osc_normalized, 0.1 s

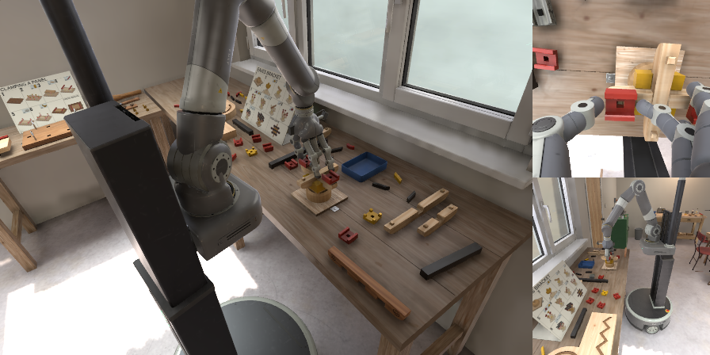R 488 82 141, 0 -1 -100, -14 -99 1, 44, tips 0 -36 175, 30 96 176, 0 31 178, -30 95 176. Base. Camera -184 -590 754, 47 66 -58, 76 -64 -11

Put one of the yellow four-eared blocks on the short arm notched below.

[0.001, -0.019, 0.051, 0.000, 0.000, 0.027, 0.13, 0.000, 0.000, 0.000, 0.000, 0.035, -0.025, 0.000, 0.000, 0.000, 0.000, 0.022, -0.013, 0.000, 0.000, 0.000]
